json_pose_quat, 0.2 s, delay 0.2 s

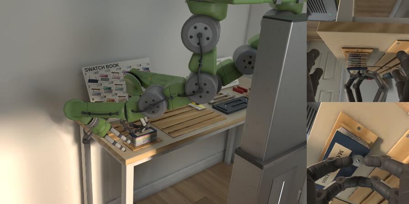R 442 198 49, 4 -6 -100, 81 59 0, 14, tips 18 -14 130, 18 16 130, -18 5 130, -18 -5 130. L 410 310 59, 2 -71 -70, 100 4 0, 126, tips 19 72 147, 18 -72 147, -18 -71 147, -18 71 147. Base. Camera -591 863 711, 74 -55 -39, -58 -82 4
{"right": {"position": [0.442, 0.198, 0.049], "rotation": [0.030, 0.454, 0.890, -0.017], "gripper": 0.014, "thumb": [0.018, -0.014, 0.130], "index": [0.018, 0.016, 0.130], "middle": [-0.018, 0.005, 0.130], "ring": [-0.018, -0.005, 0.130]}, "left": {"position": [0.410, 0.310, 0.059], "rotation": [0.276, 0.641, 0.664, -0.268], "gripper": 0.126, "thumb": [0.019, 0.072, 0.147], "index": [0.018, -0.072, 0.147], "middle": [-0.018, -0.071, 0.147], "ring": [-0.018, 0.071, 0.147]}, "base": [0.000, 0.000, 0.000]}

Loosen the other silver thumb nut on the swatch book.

{"right": {"position": [0.443, 0.200, 0.050], "rotation": [0.030, 0.421, 0.906, -0.016], "gripper": 0.000, "thumb": [0.018, 0.001, 0.121], "index": [0.018, -0.008, 0.115], "middle": [-0.018, -0.017, 0.114], "ring": [-0.018, 0.016, 0.113]}}
